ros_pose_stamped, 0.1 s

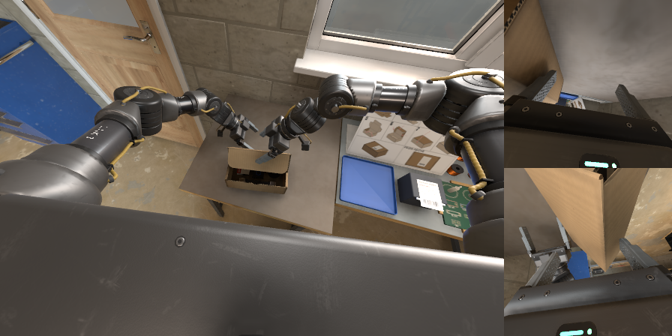R 478 20 196, 0 57 -82, -100 2 1, 108. L 612 64 55, -1 -67 -74, 100 -2 0, 108. Base. Camera 113 8 725, 46 6 -88, 13 -99 0
right_pose: {position: {x: 0.4783, y: 0.0200, z: 0.1963}, orientation: {x: -0.668, y: 0.681, z: 0.213, w: 0.212}}
right_gripper: {position: 0.1082}
left_pose: {position: {x: 0.6117, y: 0.0639, z: 0.0550}, orientation: {x: 0.666, y: 0.654, z: -0.256, w: 0.253}}
left_gripper: {position: 0.1084}
base: {forward: 0.0000, left: 0.0000, turn_left: 0.000}

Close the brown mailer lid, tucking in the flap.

right_pose: {position: {x: 0.4623, y: 0.0201, z: 0.1612}, orientation: {x: -0.669, y: 0.681, z: 0.208, w: 0.213}}
right_gripper: {position: 0.1001}
left_pose: {position: {x: 0.6119, y: 0.0640, z: 0.0548}, orientation: {x: 0.665, y: 0.654, z: -0.257, w: 0.253}}
